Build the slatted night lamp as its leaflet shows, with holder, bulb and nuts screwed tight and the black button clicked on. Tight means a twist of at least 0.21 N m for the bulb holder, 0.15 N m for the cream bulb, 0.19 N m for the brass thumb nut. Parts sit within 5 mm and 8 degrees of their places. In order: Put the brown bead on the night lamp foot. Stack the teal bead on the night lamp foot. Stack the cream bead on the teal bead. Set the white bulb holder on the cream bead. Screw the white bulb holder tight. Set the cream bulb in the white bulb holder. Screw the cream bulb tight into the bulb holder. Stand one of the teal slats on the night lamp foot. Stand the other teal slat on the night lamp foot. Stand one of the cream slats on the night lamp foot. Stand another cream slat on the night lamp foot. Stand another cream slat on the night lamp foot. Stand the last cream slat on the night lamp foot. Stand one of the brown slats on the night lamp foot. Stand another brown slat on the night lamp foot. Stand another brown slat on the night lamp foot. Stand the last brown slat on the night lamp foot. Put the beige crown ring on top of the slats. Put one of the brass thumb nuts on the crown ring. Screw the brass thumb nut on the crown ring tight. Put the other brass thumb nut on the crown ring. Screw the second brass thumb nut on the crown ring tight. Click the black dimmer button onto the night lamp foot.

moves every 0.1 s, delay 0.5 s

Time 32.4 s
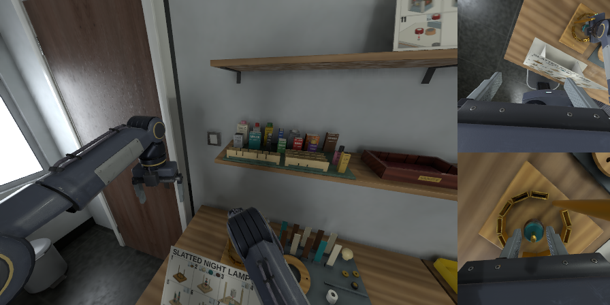C524 R516686382514599507542500409043e512576316 L446584349500600500600500505110e428544275

R528483456499489502500
R532490457498490502500
R539495462498490502500
R546498467498490502500
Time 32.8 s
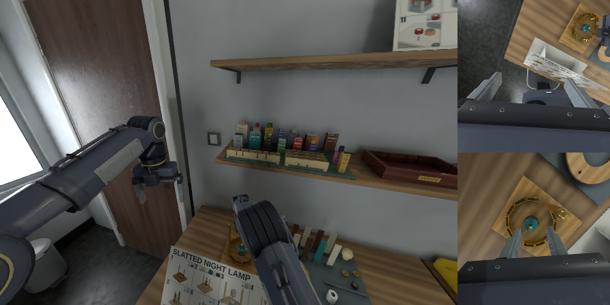C524 R521667378511599506542501409043e520563308 L446584349500600500600500505110e428544275

R551501472498490502500
R551504477498490502500
R551507480498490502500
R551509479498490502500
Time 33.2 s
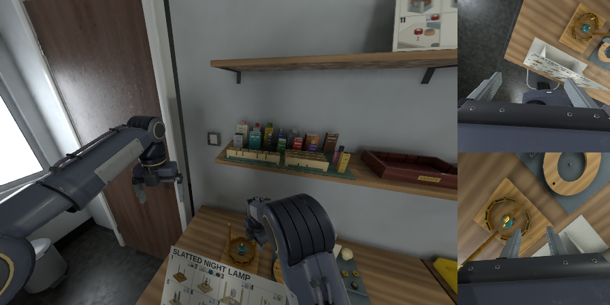C524 R533661361507600505556500417043e533550297 L446584349500600500600500505110e428544275

R550512478498490501500
R549514476498490501500
R548516476498491501500
R548517477499491500500
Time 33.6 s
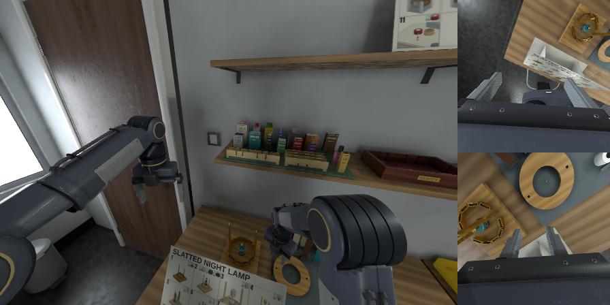C524 R557662349502600503569501428043e550547293 L446584349500600500600500505110e428544275

R548517479500490499500
R549517478500490499500
R548516478500490500500
R548517476500489500500
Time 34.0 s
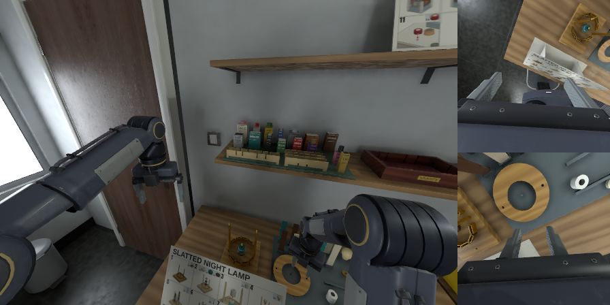C524 R575667341500600501578501438043e564548293 L446584349500600500600500505110e428544275

R547520475500489500500
R544524476500490499500
R539529479500491499500
R531531485501493500500
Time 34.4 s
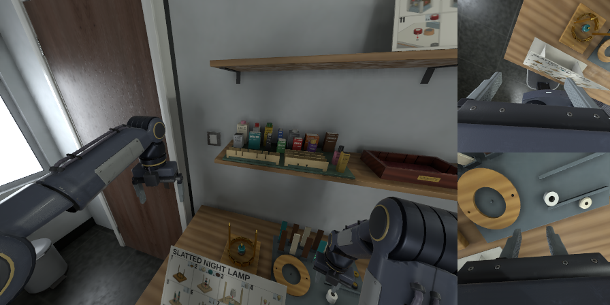C524 R595675332500600500586500449043e575552294 L446584349500600500600500505110e428544275

R521530490501495500500
R512524494
R504514498500499499500
hold
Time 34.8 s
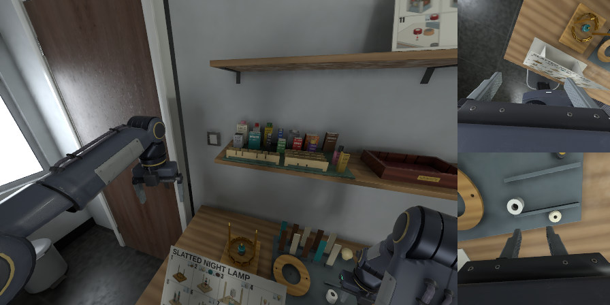C524 R615685322500600500593500463043e588559295 L446584349500600500600500505110e428544275

R499499499
hold
hold
hold
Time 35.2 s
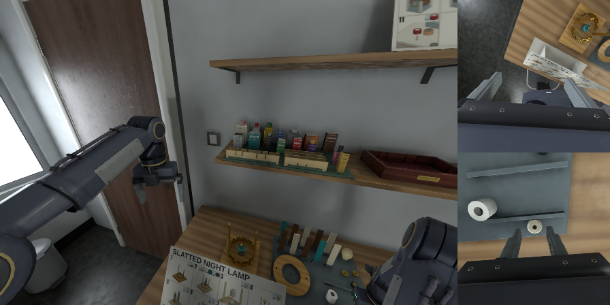C524 R623696319500600500595501469043e596567297 L446584349500600500600500505110e427544275

R499499500
R498499500
hold
hold
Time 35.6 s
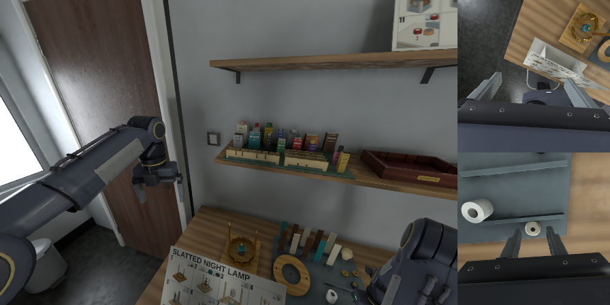C524 R623697319500600500595500469043e596567298 L446584349500600500600500505110e428544275

hold
R500507499
R500514499
R499514499
R499509500500500500477
R499505499
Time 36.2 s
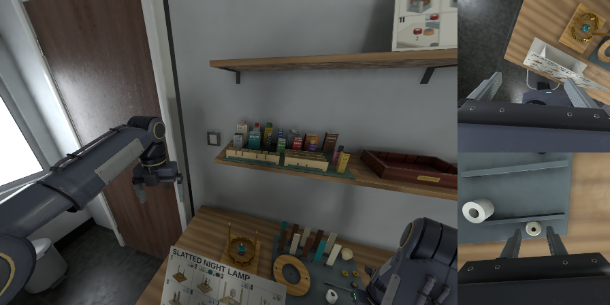C524 R623697319500600500595500469043e596567298 L446584349500600500600500505110e428544275

R500503499
hold
hold
hold
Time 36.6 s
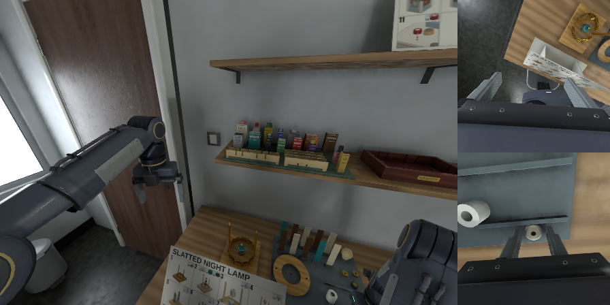C524 R622702319500600500595500469043e598571300 L446584349500600500600500505110e428544275

hold
hold
R497486500500499500500
R493472502500497500500
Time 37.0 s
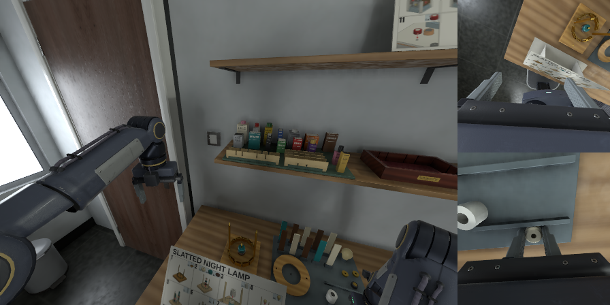C524 R623703319500600500595500469029e599572300 L446584349500600500600500505110e428544275

R481466507500494500500
R469468512500492500500
R459473517500491500500e467478500
R454478520500490500500e467482502
R449481522500489500500e469485503
R449483521500490500500
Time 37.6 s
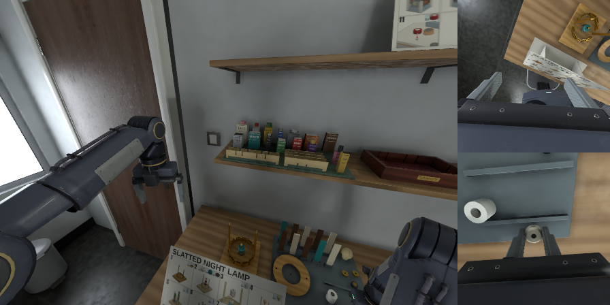C524 R619694321500600500596500473029e593565298 L446584349500600500600500505110e428544276

R450486521500490500500
R449487522500490500500
R450488521500491501500
R448487521500490501500
